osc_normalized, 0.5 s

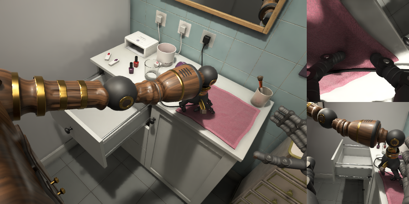R 608 -204 1125, -15 99 1, 98 15 14, 126, tips 0 -75 145, 23 74 147, 0 74 147, -23 74 147. L 751 100 850, 10 13 -99, -79 61 0, 36, tips 0 28 145, 23 -102 129, 0 -26 147, -23 -102 129. Camera 174 -181 1503, 52 47 -72, 73 -68 9

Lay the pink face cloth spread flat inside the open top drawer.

[0.000, 0.000, 0.000, 0.000, 0.000, 0.000, -1.00, 0.000, 0.000, 0.000, 0.000, 0.000, 0.000, 0.000, 0.000, 0.000, 0.000, 0.000, 0.000, -0.009, -0.027, -0.012, 0.000, 0.000, 0.000, 0.72, 0.000, -0.065, -0.001, 0.000, 0.000, 0.000, 0.000, 0.056, -0.001, 0.000, 0.000, 0.000]
